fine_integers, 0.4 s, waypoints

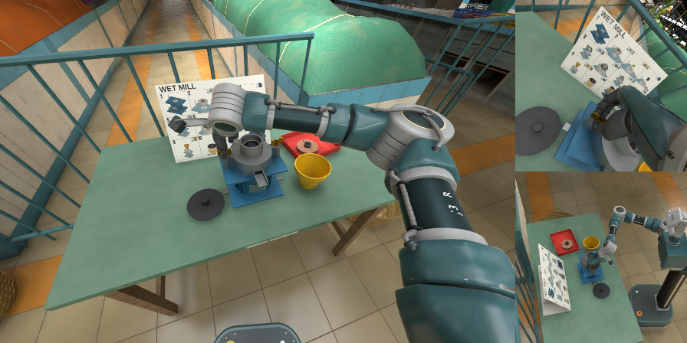R 564 70 188, 1 1 -100, 97 24 1, 8, tips 16 33 124, 24 56 124, 7 57 125, -10 43 56, -22 41 51. Base. Head -3 47. Camera 133 -7 566, 67 -4 -74, -6 -100 0
56358,6975,18771,19281,24756,155,799,1630,3335,12447,2351,5592,12418,656,5676,12524,-1030,4278,5614,-2182,4147,5057,0,0,0,-604,8279

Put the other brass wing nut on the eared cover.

56380,6994,19040,19283,24758,150,1424,1648,2965,12472,2313,5981,12456,645,6037,12560,-1056,4265,5604,-2138,4149,5045,5,0,0,-618,8274
